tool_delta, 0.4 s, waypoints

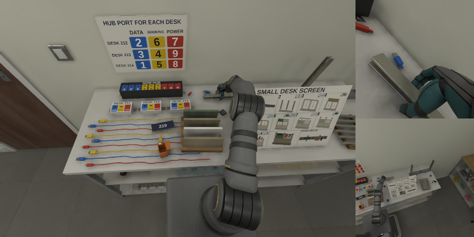R 263 676 674, -1 100 0, -5 0 100, 44, tips 13 11 104, 17 67 105, 4 67 105. Base. Camera 694, 0 81 59, 100 0 0

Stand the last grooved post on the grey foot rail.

R500500501500499500490t500506500i500495500m500496500 B500500500
